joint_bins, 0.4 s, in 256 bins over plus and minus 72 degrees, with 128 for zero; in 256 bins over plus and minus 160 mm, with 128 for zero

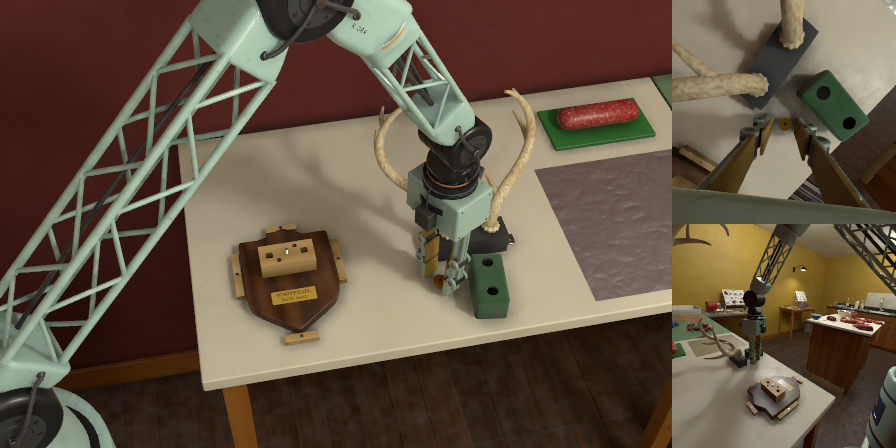R joints -9 43 107 0 30 -6, 770 110 31, 0 0 -100, 25 -97 0, 42. Torso joints 144. Camera 188 -734 1312, 27 60 -75, 90 -43 -2

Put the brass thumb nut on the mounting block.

128 128 128 128 128 128 62 128
